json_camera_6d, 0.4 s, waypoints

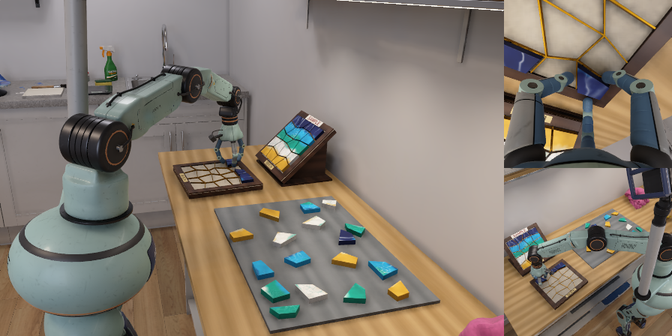R -77 -28 1783, 3 92 40, -28 -37 88, 50, tips 0 -33 146, 29 16 146, -29 16 147. Base. Camera 654, 1 -93 -36
{"arm": {"position": [-0.077, -0.028, 1.783], "rotation": [-0.960, 0.135, -0.244, -0.277, -0.374, 0.885], "gripper": 0.050, "thumb": [0.000, -0.033, 0.146], "index": [0.029, 0.016, 0.146], "middle": [-0.029, 0.016, 0.147]}, "base": [0.000, 0.000, 0.000]}

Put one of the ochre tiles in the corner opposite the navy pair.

{"arm": {"position": [-0.071, -0.049, 1.764], "rotation": [-0.961, 0.134, -0.240, -0.273, -0.375, 0.886], "gripper": 0.050, "thumb": [0.000, -0.033, 0.146], "index": [0.029, 0.016, 0.146], "middle": [-0.029, 0.017, 0.147]}, "base": [0.000, 0.000, 0.000]}
